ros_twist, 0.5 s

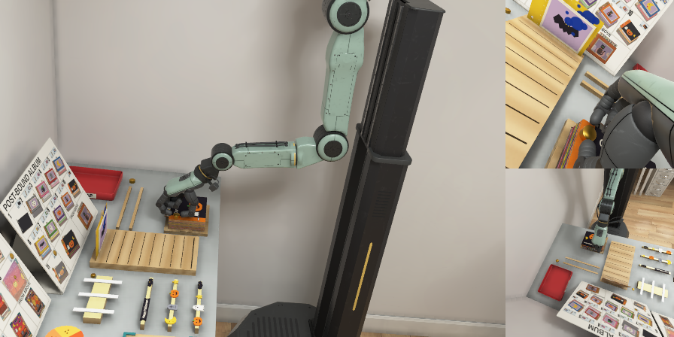R 505 10 52, 2 0 -100, 100 -7 3, 14, tips 22 33 128, 23 79 130, 8 52 89, -13 49 79. Base. Camera 451 1596 1071, -10 -88 -46, -99 5 12

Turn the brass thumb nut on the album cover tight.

twist: {linear: {x: 0.004, y: 0.003, z: -0.001}, angular: {x: 0.00, y: 0.00, z: 0.76}}
gripper: {position: 0.014}
thumb: {thumb_x: 0.000, thumb_y: 0.000, thumb_z: 0.000}
index: {index_x: 0.000, index_y: 0.000, index_z: 0.000}
middle: {middle_x: 0.000, middle_y: 0.000, middle_z: 0.000}
ring: {ring_x: 0.000, ring_y: 0.000, ring_z: 0.000}
cmd_vel: {linear: {x: 0.000, y: 0.000}, angular: {z: 0.000}}
